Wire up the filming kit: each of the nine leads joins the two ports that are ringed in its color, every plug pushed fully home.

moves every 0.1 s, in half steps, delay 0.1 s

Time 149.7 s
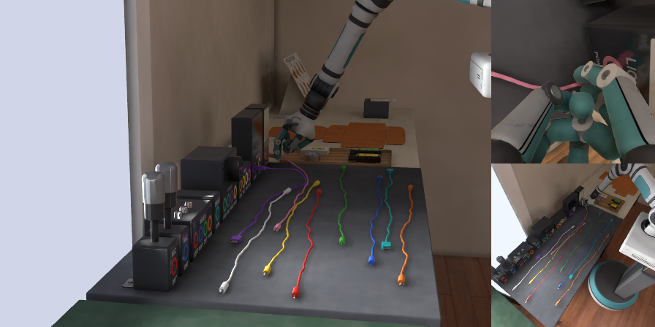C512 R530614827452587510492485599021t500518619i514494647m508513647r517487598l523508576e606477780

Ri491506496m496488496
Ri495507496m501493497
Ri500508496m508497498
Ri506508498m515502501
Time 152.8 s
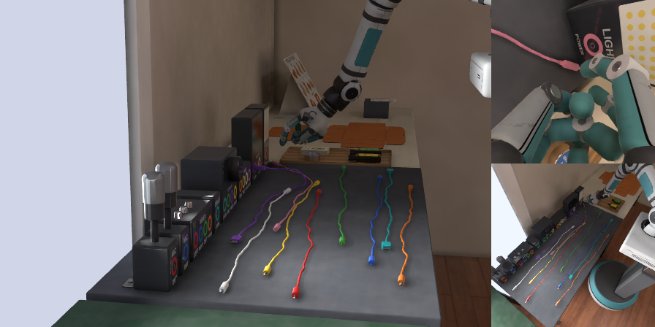C512 R535606831433573512495479598028t500518619i525492647m515522646r517487598l523507576e613473785

hold
R511496494500506500500
R520494490500512500500
R532492484500520500500
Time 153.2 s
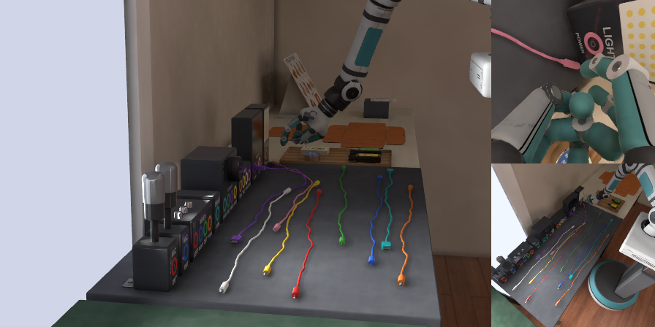C512 R537606830434573515499479598029t500518619i525492647m515522646r517487598l523507576e613471784

R539492482500528500500
R541494480500532500500
R533494481500534500500
R519496484500534498500
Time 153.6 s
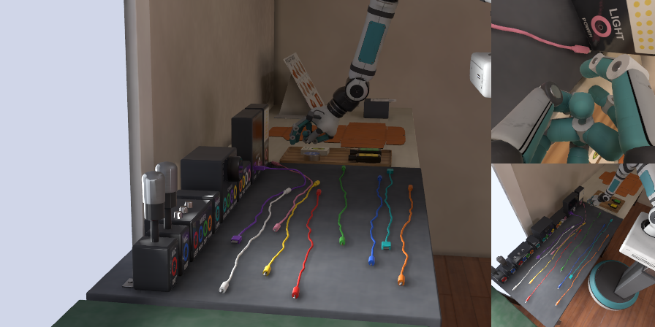C512 R545605827439573529521479596029t500518618i525492647m515522646r517487598l523507576e612465780

R502498487500534498500
R480502492500534500500
R463504497502536500500
R455506498500534498500
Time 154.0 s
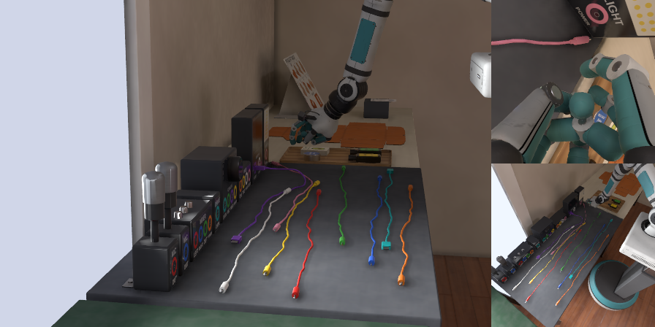C512 R543605826447574542541479589029t500519619i525492647m515522646r517487598l523507576e608465775

R453504499500530498500
R461502499500524500500
R473502499500518500500
R488500500
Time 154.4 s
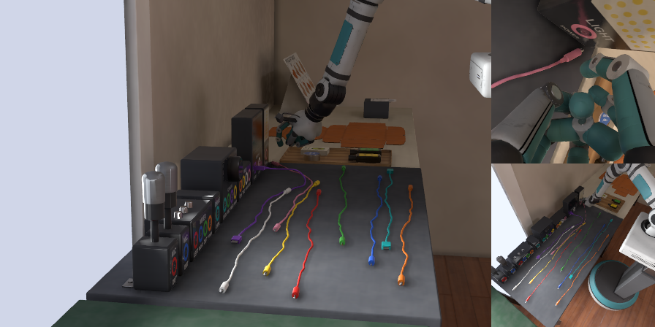C512 R533607826458574552559479578029t500519618i525492647m515522646r517486598l523507576e600470768

hold
hold
R502498500
Rt500497506r494498511
Rt500479523r491502515
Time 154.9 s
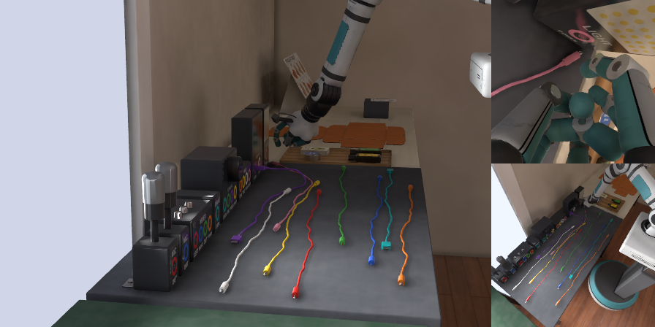C512 R532607826459574552560479577028t500518621i525492647m515522646r517486599l523507576e599470767

Rt500480515r491502516
Rt500483507r493503513
Rt500483505r497502509
Rt500484504r499502508
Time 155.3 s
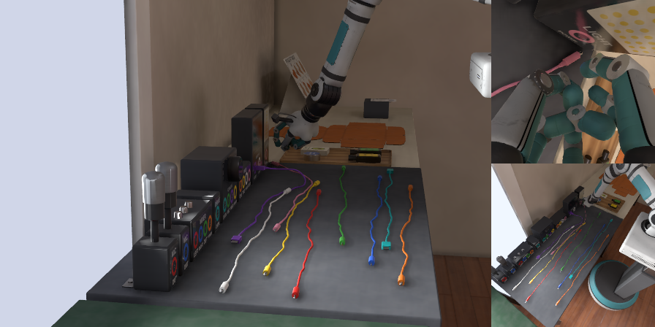C512 R532607826459574552560479577013t500497637i525492647m515522646r508489618l521507590e599470767

Rt500489502r499502507
Rr498502507
Rt500499499r498503507
Rt500497502
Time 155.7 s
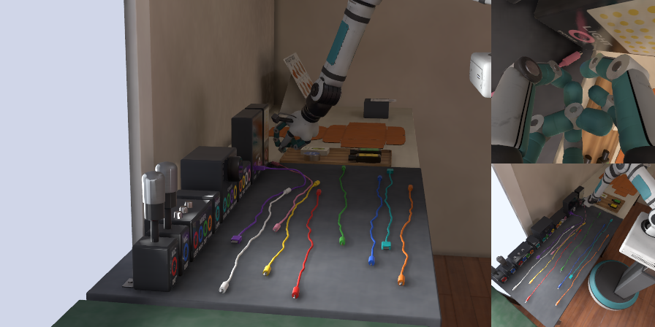C512 R532607826459574552560479577020t500484640i525492647m515522646r506491627l520506593e599470767

Rt500492506
Rt500493506
hold
hold
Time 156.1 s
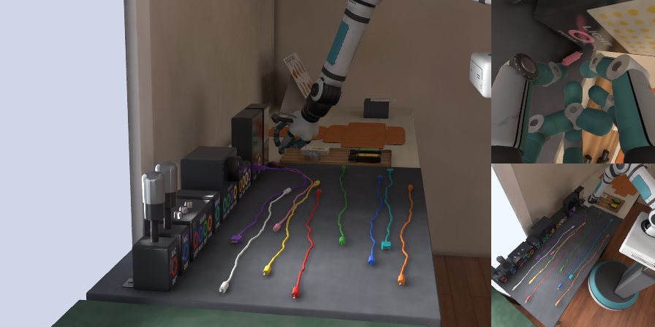C512 R532607826459574552560479577024t500475647i525492647m515522646r505493631l520506593e599470767

hold
hold
R502498502
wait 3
Rt500518498r505493488
Rt500527489r507490485
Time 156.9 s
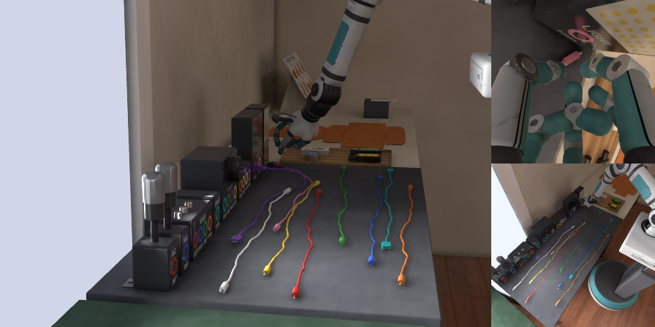C512 R533607826459574552560479577024t500476647i525492647m515522646r505493631l520506593e600470768

Rt500533476r506491485
Rt500532468r504494487
Rt500526470r501495489
Rt500523473r499494489
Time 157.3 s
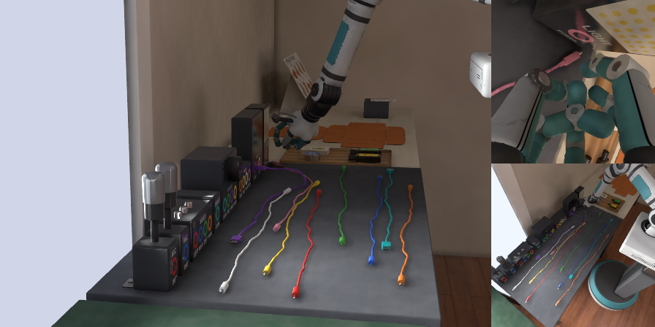C512 R533607826459574552560479577017t500505632i525492647m515522646r514488615l521507589e600470768

Rt500522469r499493488
Rr499493487
Rt500519474r499493487
Rt500518474r499493487
Rr499493486
Rt500517473
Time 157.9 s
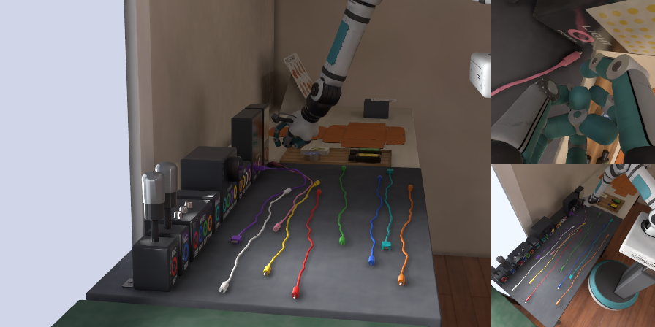C512 R533607826459574552560479577020t500511629i525492647m515522646r514490610l521508585e600470768

R502502500t500517472r499492486
R496514503t500517471r498492485
R491528506
R487538507t500517475r498493485
R489542506
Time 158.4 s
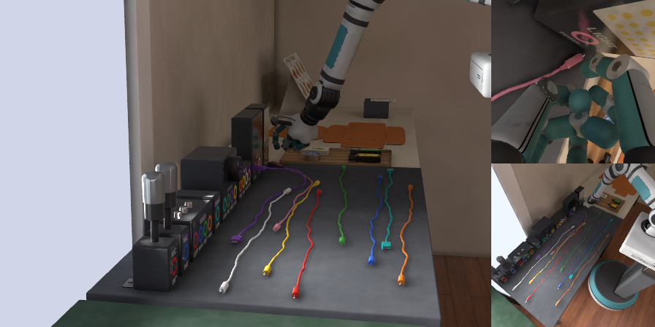C512 R531610827459574552560479577020t500511627i525492647m515522646r514490607l521508583e598474768

R493538503
R496532503t500516474
R500526500
R502520500t500516473
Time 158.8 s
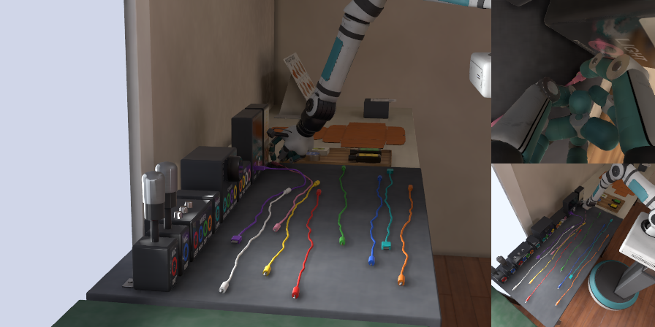C512 R529620828459574552560479577021t500512627i525492647m515522646r514491606l522508583e596483770

R502512500t500516473
R502502500t500516476
Rt500516476
hold
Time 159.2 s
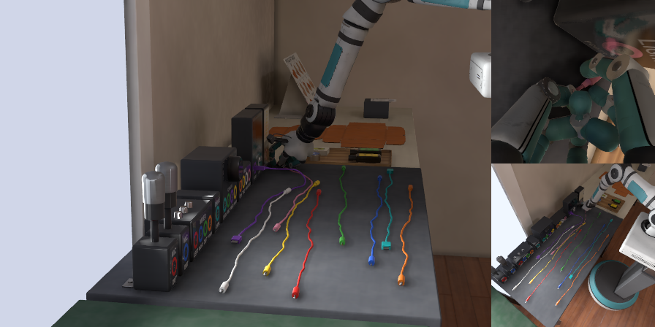C512 R529622828459574552560479577021t500512627i525492647m515522646r514491606l522508582e596485770

Rt500516475i491503500m494492500
Rt500516474i490503500
Rt500516473i490503500m494491500
Ri493502499
Rt500515476i490503497m497495499
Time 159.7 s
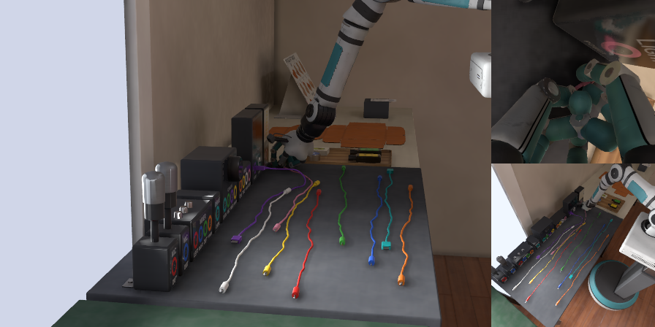C512 R529622828458574553560479577015t500512626i517494648m510514647r514490606l522508582e596485770

Ri488504495m496494498
Ri486505494m495492497
Rt500515475i486505492m495491496
Rt500515474i487505492m496490495
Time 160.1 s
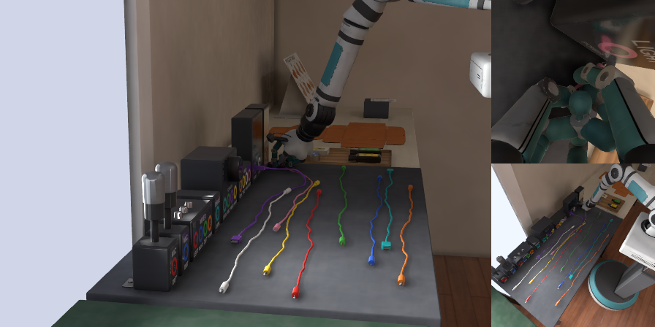C512 R529621828458574553560479577013t500513627i513495647m507513648r514491606l522508582e596485770

Rt500516473i489505492m498489494
hold
Rt500516476i505501501m504500499
Ri508501502m506500500
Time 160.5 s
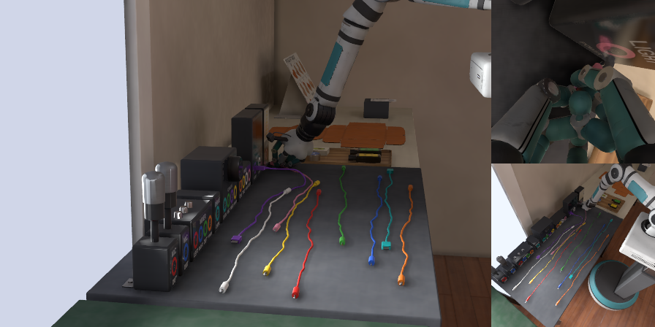C512 R529621828458574553560479577012t500513626i511495645m506511646r514490605l522508581e596485770

Ri510502503m507500500
R502498500t500515475i508502503m505498500
R500486500t500515474i502502502m501496499
R502476500i495501500m496495499
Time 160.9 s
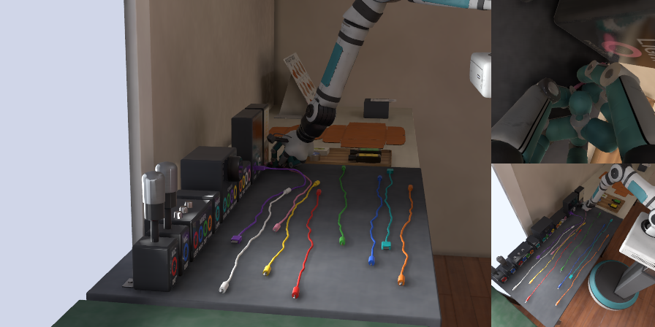C512 R529622828458574552560479577016t500513627i520496648m513513647r514490605l522508582e596485770

R502472500t500515474i490500498m494496499
R504476499t500515476i493499497m496500500
Ri497499498m498502500
R502496500m500502500
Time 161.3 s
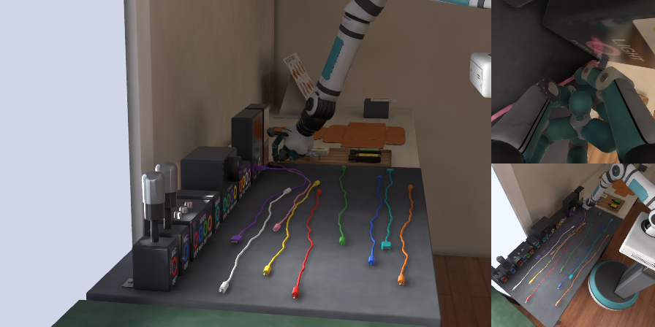C512 R529616828458574552560479577012t500513626i513496647m508510646r514490605l522508581e597480769

Rt500515475
Rt500515474
R507496497
R521488492
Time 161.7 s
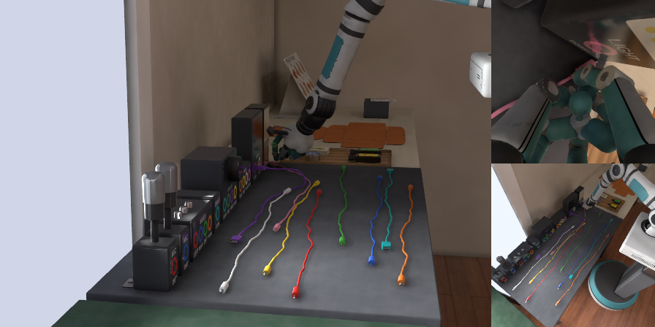C512 R529617828459574552560479577013t500513626i513495647m508511646r514490605l522508581e597480769

R535480489t500515476
R546476487500494500500
R554476486498486500500
R555478490498476498500t500515475
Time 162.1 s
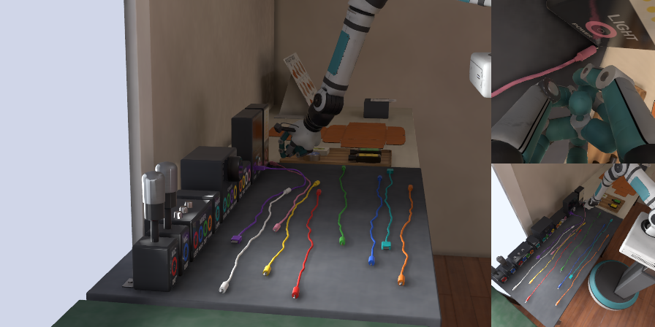C512 R537613825457574551557479579013t500513626i513495647m508511646r514490605l522508581e601472770

R550480495498468498500t500515474
R540484498498466498500
R528488499497464496500
R516492501497464496500t500515476
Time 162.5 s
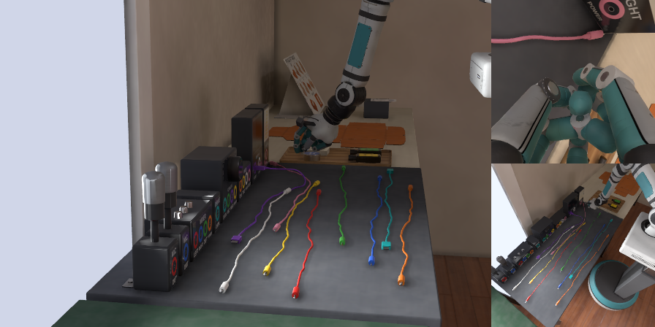C512 R546609824448575541540480589013t500513625i513495647m508511646r514490604l522508581e607467775

R503492504498464498500
R491496506498464498500
R481500508499464496500t500515475
R472504511499466496500t500515474
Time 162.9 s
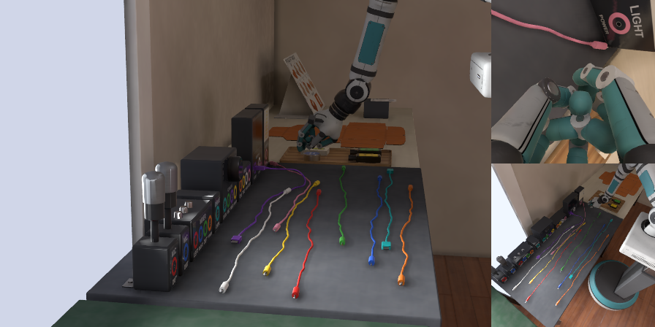C512 R546608824441577524515481597014t500513626i513495647m508511646r514490604l522508581e612466780

R465508511499470496500
R465518509500480498500
R471520506t500515476
R484512501
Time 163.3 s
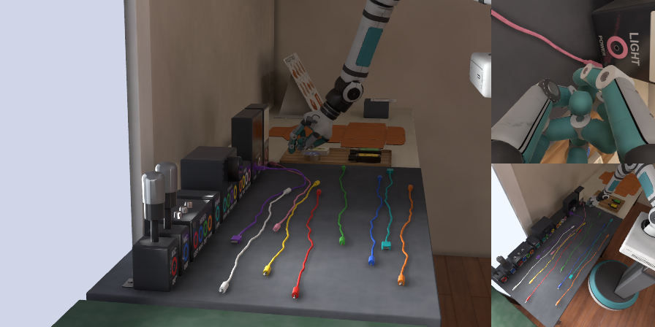C512 R538611826440579511494481598014t500513625i513495647m508511646r515490604l522508581e611474784

hold
hold
R502496498t500515475
Rt500515474
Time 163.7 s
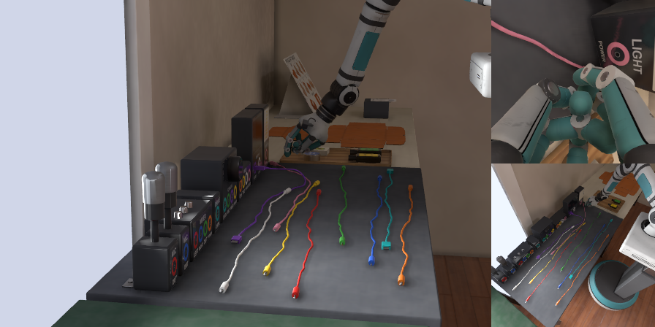C512 R537612827439579511494481598014t500513626i513495647m508511646r515490604l522508581e610474784

R502498498500498500500
R500498498t500515477
hold
hold
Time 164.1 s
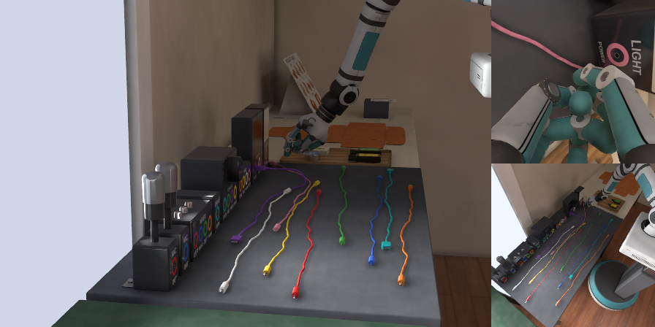C512 R536612827439579511493481598014t500513626i513495647m508511646r515490604l522508580e610474784

Rt500514476i505499500m503504500
Rt500514475i510497500m506508500
Rt500514474i510497500m507509500
Ri508497500
Rt500515477m503504501
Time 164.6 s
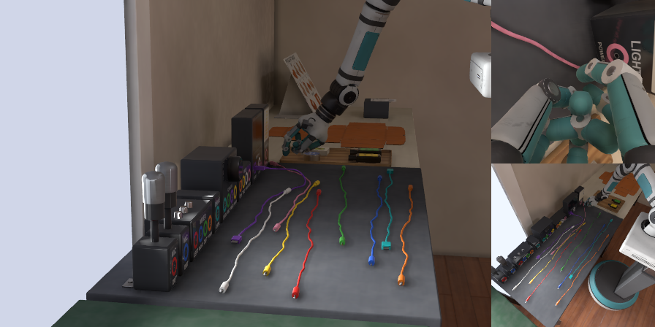C512 R536612826439579511493481598019t500513625i521493646m512517646r515489604l522508580e610474784

Rt500515477
Ri501500500
hold
Rt500514475
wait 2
R511480496500502500500t500514477
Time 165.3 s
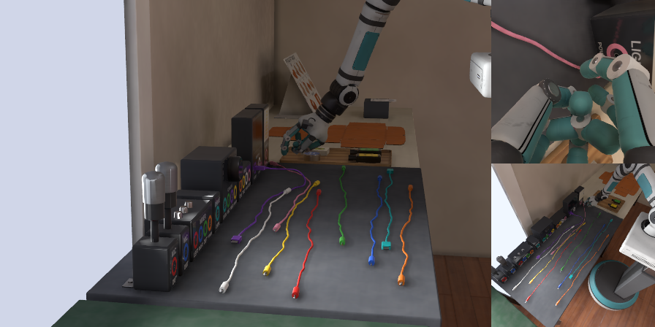C512 R536612826439579511493481598023t500514624i525492647m515521647r515489603l522508580e610474784

R523464492500504502500
R532464488501514504500
R535474483501524504500t500514476
R533484480501532506500t500514475
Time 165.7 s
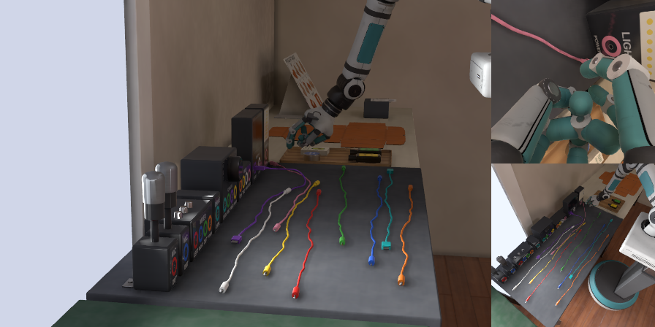C512 R542606824439578517503481598023t500514625i525492647m515521647r515489603l522508580e613466781

R527490481503534506500
R519496482503534506500
R510496486503534507500t500514477
R498500488505536505500
